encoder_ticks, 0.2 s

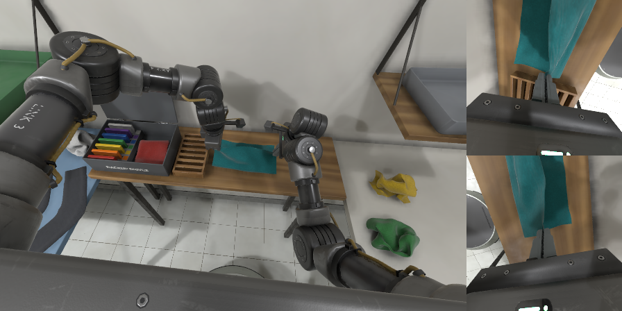R joints 24 -10 -11 96 21 -107 -97, 571 -105 89, 22 24 -95, 97 0 23, 2. L joints 89 12 -113 86 -64 -9 74, 577 111 91, 19 0 -98, -98 1 -19, 2. Torso joints 794. Base. Head 6 54. Camera 123 7 680, 58 6 -81, 10 -99 0
2323,1933,1918,3145,2284,828,945,2,3066,2186,763,3025,1322,1943,2885,2,794,0,0,2048,2113,2668

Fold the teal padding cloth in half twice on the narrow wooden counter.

2333,1939,1907,3127,2284,833,959,0,3063,2183,761,3010,1326,1947,2873,5,794,0,0,2048,2113,2668
